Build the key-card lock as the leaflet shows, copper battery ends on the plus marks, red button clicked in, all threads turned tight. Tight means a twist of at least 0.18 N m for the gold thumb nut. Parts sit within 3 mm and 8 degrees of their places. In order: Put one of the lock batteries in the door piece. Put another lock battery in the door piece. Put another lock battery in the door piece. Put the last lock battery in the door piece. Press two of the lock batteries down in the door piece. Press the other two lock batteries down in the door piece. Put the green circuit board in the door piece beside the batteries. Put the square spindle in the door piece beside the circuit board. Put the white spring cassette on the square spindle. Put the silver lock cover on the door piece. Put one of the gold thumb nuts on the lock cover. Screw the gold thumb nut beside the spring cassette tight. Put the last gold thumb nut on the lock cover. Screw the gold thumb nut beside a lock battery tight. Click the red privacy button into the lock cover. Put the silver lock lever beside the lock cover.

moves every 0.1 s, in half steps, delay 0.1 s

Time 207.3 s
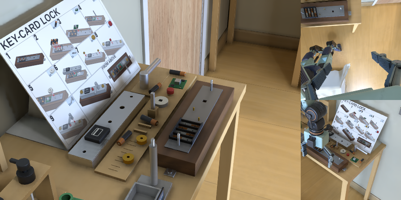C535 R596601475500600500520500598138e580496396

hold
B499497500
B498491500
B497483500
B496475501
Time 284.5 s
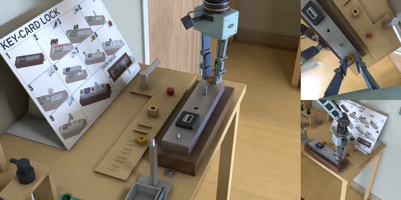C535 R535642490500600500450500587026e561512431

R499504502501616498500
R499504502501614498500e458508479
R499504502501616498500
R499504502501620498500
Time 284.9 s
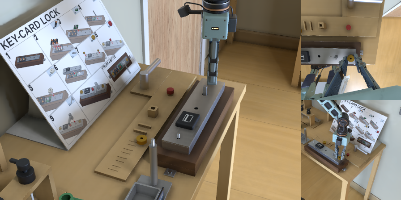C535 R535643490500600500534500594026e553514427

R499504502503618500500
R499504502503616500500
R499504502501616498500
R499504502501614498500
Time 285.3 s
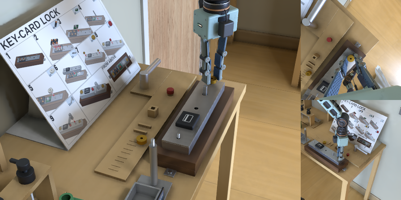C535 R535643490500600500594500534026e546516424

R499504502501618498500e455522480
R499502502501618498500
R499502502501618498500
R499502502501620498500
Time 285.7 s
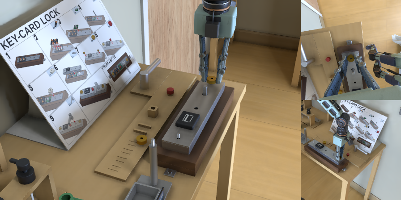C535 R535643490500600500586500450026e537520420

R499502502501616498500
R499502502501618498500
R499502502500616500500e461534482
R499502502500614500500
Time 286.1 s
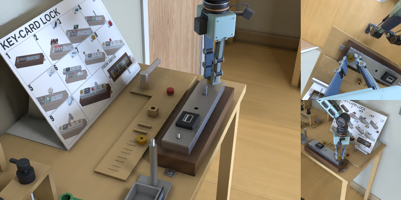C535 R535643490500600500515500401026e530526416

R497502500501614498500
R497502500501608498500
R497502500500566500500
R497500500500522500500
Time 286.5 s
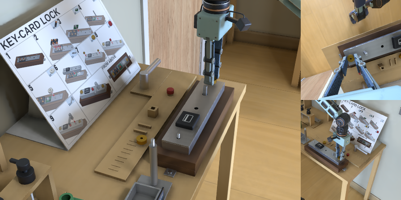C535 R536643490500600500440500420026e524532413

hold
hold
R497502500500500500510
R497502500500500500507
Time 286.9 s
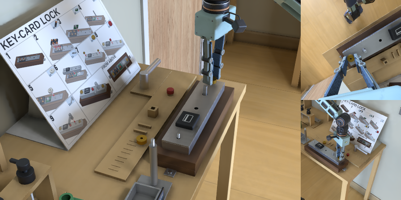C535 R536643490500600500436500423026e524532413

hold
hold
R500498500500490500500
R500500500500452500500
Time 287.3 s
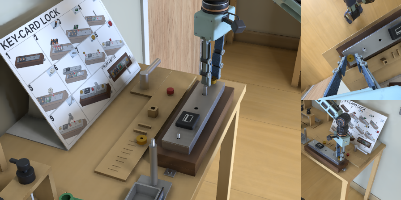C535 R535643490500600500439500421033e524532413

R502500501500410500500
R502500501500390500500e527472514
R500500500499386502500
R498500499499384502500
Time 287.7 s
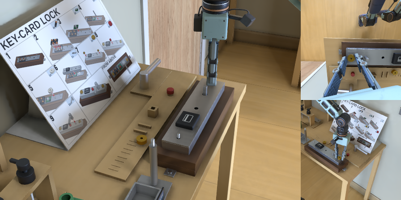C535 R535643490500600499511499401033e530526416

R502500501500388500500
R500500500500388500500e528480512
R500500500500386500500
R501500498500388500500
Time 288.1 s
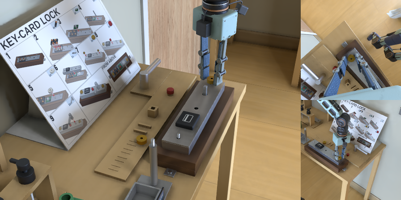C535 R535643490500600500583500444033e537521420

R502500501500386500500
R500500500498386499500
R500500500498388499500
R500500500499384502500
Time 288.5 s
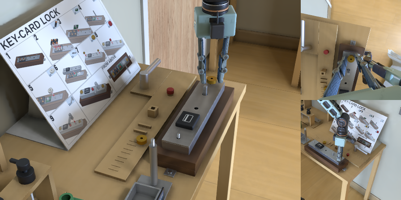C535 R535643490501600500596499527033e545517424

R500502500499388502500
R500500500500388500500
R500500500500386500500e529492515
R501500498499384502500
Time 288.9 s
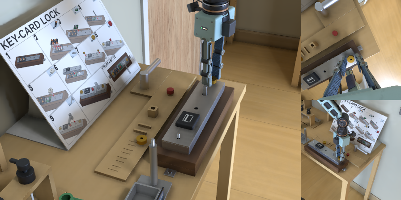C535 R535643490500600501543499590033e553514427

R501502498498384499500
R500500500500388500500
R500500500499386502500
R502500501499388502500
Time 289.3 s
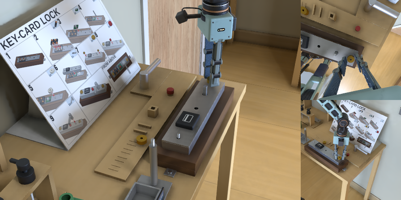C535 R535643490500600500457500590033e560513431

R500500500500388500500
R500500500500388500500
R500502500500392500500
R500502500500420500500
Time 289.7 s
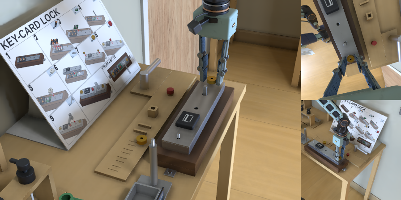C535 R535643490500600500404500529033e567512435

R500500500500452500484
R501500498500478500500
hold
hold
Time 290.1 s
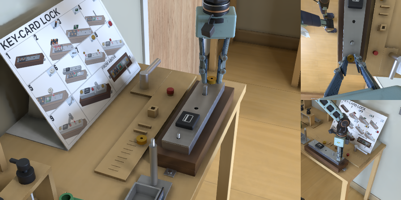C535 R535643490500600501400500506026e569512436

hold
hold
R500500500499508502500
R500500500500550500500e479500491
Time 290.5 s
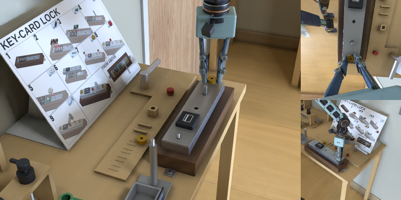C535 R535643490500600500400500509026e569512436

R500500500500594500500
R498500499500614500500
R498500499500616500500
R498500499501618498500
